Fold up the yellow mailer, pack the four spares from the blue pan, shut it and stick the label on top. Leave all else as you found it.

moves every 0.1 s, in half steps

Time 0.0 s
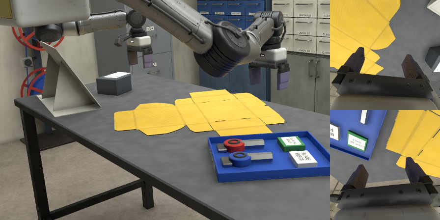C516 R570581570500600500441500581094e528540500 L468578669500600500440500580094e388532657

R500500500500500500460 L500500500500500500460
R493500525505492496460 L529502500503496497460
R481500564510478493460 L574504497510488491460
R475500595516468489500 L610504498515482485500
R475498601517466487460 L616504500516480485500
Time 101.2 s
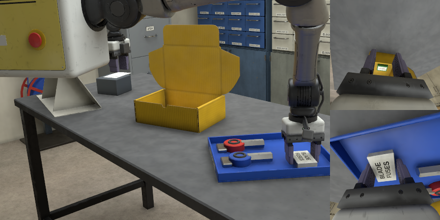C516 R580619515500600500400500500054e564501478 L449579655500600500558500582042e368531644

R500500500500500500497
hold
R500500500500500500497
hold
R500500500500500500497
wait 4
R496458507
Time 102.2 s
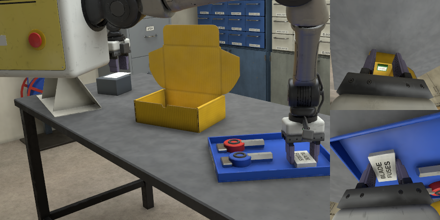C516 R580619515500600500400500500049e564501478 L449579655500600500558500582042e368531644

R490420522
R480416554500506500500
R464440585500514500500
R451462612500518500500
R444472624500518500500
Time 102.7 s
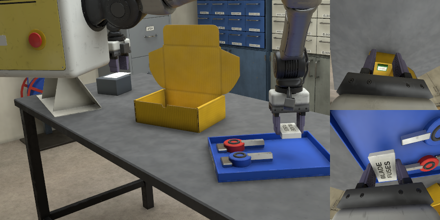C516 R573602531500600499400500508049e563495478 L449579655500600500558500582042e368531644

R443474629500518500500
R443474629502518499500
R444474631502518499500
R443474629500520500500
R443474629500520500500
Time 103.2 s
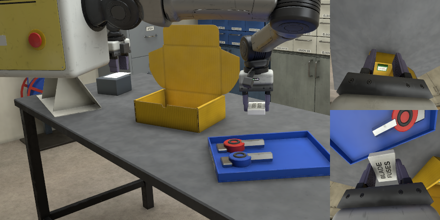C516 R558596564500600500403500524049e567521488 L449579655500600500558500582042e368531644

R443476627500518500500
R437480622500518500500e488600612
R427484617500518500500
R416492607500518500500
R404498600500518500500
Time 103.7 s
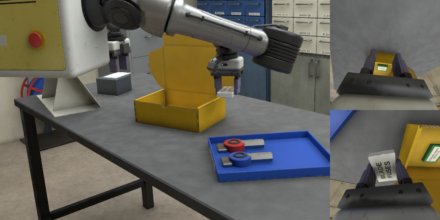C516 R540591595500600499408500540049e562547517 L449579655500600500558500582042e368531644

R395504592502518499500
R390506588502518499500
R391510583500518500500
R396514580500518500500
R414534564500514500500
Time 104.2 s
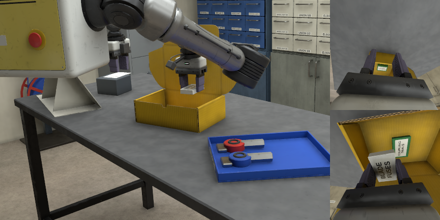C516 R513593618500600499416501555049e547561546 L449579655500600500558500582042e368531644

R438558545500510500500
R467588522e467532516
R490602507
R502580499
R501546498502500499516
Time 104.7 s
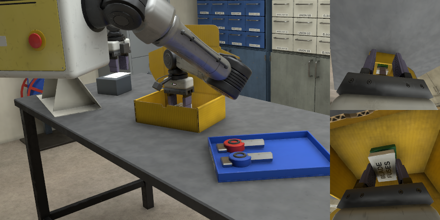C516 R504612624500600499419501559049e538569551 L449579655500600500558500581042e368531644

R502518499
R502506499
R502502499
hold
hold
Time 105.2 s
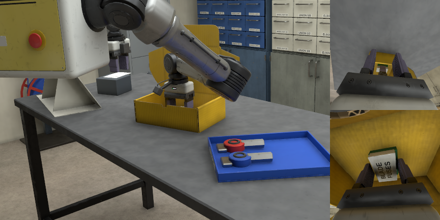C516 R504615624501600500419501559065e538570550 L449579655500600500558500582042e368531644

hold
hold
R503446497
R510398493501502502500
R537392477500512500500
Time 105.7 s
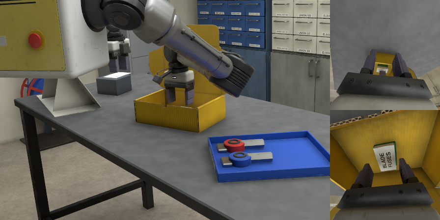C516 R505602623500600500420500560065e540567551 L449579655500600500558500582042e368531644

R562422455500524500500
R585452432500534500500
R599470417498538501500e562466403
R603484408498540501500e560460391
R595490404500542500497
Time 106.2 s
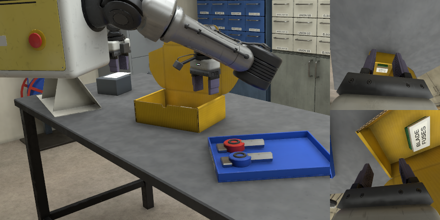C516 R529592604500600500442500582065e555558531 L449579655501600500558500582042e368531644

R578502394500542500500
R565510386500540500500
R554520378500540500500
R547526374500540500497
R542528369498540501500
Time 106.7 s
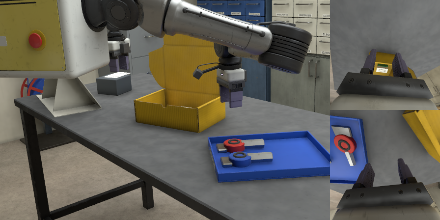C516 R544596573500600501476500597060e564542498 L449579655501600500558500581042e368531644

R540528370498540501497
R540530370500542500500
R536528379500538500497
R524516422500524500500
R509504473500510500497
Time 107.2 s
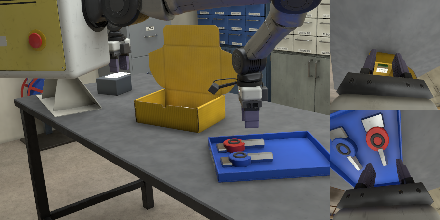C516 R552602546500600500506500600051e566506484 L449579655501600500558500582042e368531644

hold
hold
hold
hold
R500540494500494500500
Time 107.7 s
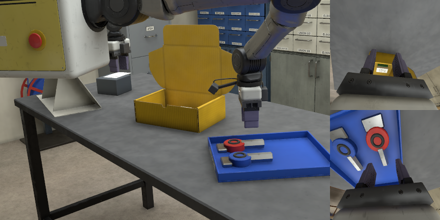C516 R552603546500600500505500600051e566506484 L449579655500600500558500582042e368531644

R503576489500488500500
R499586490
R499568496
R500538500
hold
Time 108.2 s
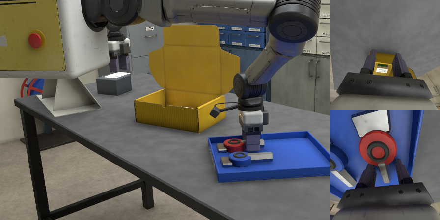C516 R552619545500600500501500600051e565521483 L449579655500600500558500582042e368531644

R502500499
R502500499500500500460
R500500500500500500460
R500498500500500500460
hold
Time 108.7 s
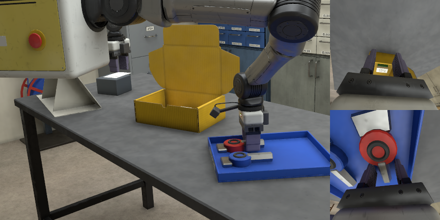C516 R552619545500600500501500600042e565521483 L449579655500600500558500582042e368531644

R500500500500500500460
R500500500500500500463
hold
hold
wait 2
R500460508
